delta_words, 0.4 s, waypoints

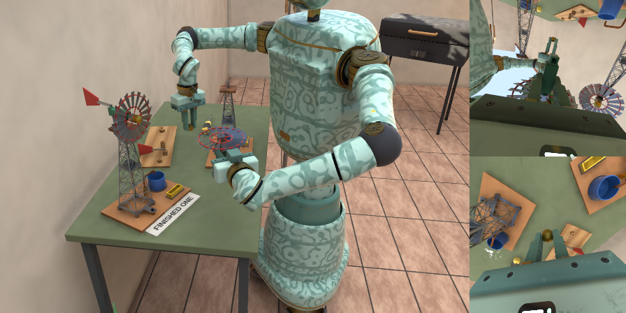R -155 557 1145, -1 100 0, -76 0 -65, 21. L -32 495 861, -35 2 93, -93 1 -35, 21. Base. Camera 729, 0 51 86, 100 0 0

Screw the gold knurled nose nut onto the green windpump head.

R near 2 tipaway 1 close 21 L left 1 down 1 near 2 tipaway 0 close 21 B492482490
